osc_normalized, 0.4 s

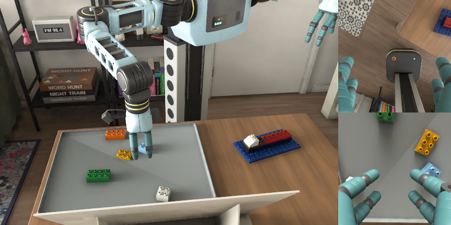R 378 -543 95, -1 1 -100, -89 45 1, 43, tips 19 -29 131, 19 30 131, -19 29 131, -19 -29 131. L 453 114 287, 0 0 -100, 0 -100 0, 112, tips 19 66 131, 19 -66 131, -19 -66 131, -19 66 131. Base. Camera 938 -831 655, -67 46 -58, 57 82 -1

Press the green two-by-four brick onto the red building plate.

[-0.189, -0.492, -0.029, -0.007, -0.004, -0.096, 0.24, 0.000, 0.000, 0.000, 0.000, 0.000, 0.000, 0.000, 0.000, 0.000, 0.000, 0.000, 0.000, 0.000, 0.000, 0.000, 0.000, 0.000, 0.000, -1.00, 0.000, 0.000, 0.000, 0.000, 0.000, 0.000, 0.000, 0.000, 0.000, 0.000, 0.000, 0.000, 0.000, 0.000, 0.000]
